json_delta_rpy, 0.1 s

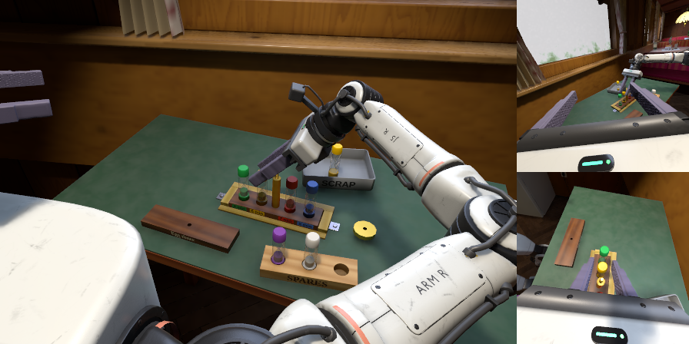R 558 -163 100, 11 66 -74, 98 -17 0, 42. L 423 177 313, 65 -75 -13, -75 -66 2, 128. Base. Camera -40 -273 563, 78 15 -60, 19 -98 0

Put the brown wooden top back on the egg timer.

{"right": {"position": {"x": -0.9, "y": 1.1, "z": 7.3}, "grip": 0.63}}
